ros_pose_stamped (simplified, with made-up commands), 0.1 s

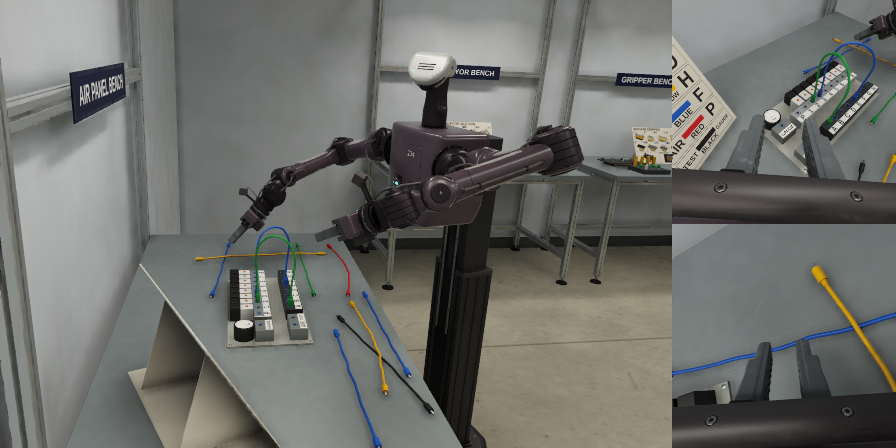R 554 -401 99, 67 -6 -74, -39 -87 -29, 21. L 498 310 346, 44 -76 -47, -87 -50 0, 33. Base. Camera 947 1416 742, -37 -88 -30, -93 38 5
right_pose: {position: {x: 0.5542, y: -0.4013, z: 0.0990}, orientation: {x: -0.901, y: 0.243, z: -0.354, w: 0.064}}
right_gripper: {position: 0.0211}
left_pose: {position: {x: 0.4978, y: 0.3099, z: 0.3461}, orientation: {x: 0.744, y: -0.428, z: 0.444, w: 0.258}}
left_gripper: {position: 0.0332}
base: {forward: 0.0000, left: 0.0000, turn_left: 0.000}

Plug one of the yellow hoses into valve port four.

right_pose: {position: {x: 0.5761, y: -0.4405, z: 0.0928}, orientation: {x: -0.919, y: 0.100, z: -0.381, w: 0.024}}
left_pose: {position: {x: 0.4979, y: 0.3098, z: 0.3460}, orientation: {x: 0.744, y: -0.428, z: 0.444, w: 0.258}}
base: {forward: 0.0001, left: -0.0001, turn_left: 0.000}
